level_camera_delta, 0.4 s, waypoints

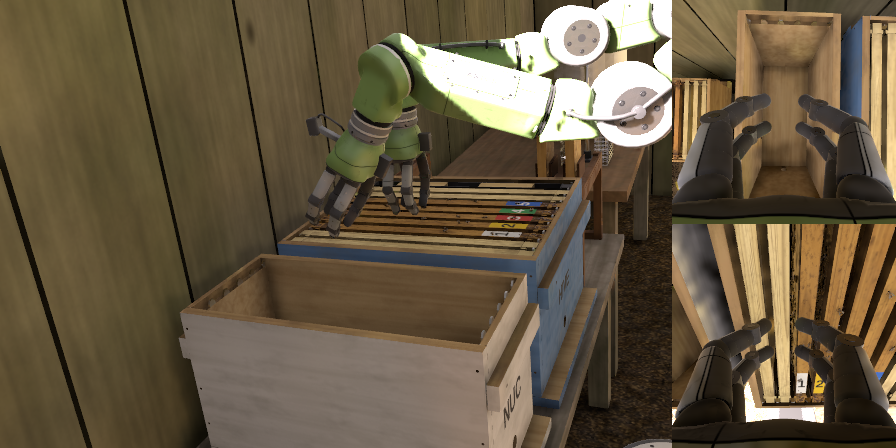R 83 411 1228, 0 100 0, 46 0 89, 25, tips 18 -21 147, 18 21 147, -18 21 147, -18 -21 147. L -51 340 995, -44 87 23, 46 0 89, 30, tips 18 23 147, 18 -23 146, -18 -23 147, -18 23 146. Base. Camera 1276, -5 33 94, 99 13 0

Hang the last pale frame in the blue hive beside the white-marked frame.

R531372538518500533501t500500501i500500500m500500500r500500501 L500500500500500500501i500500500m500500500r500499500 B500500500
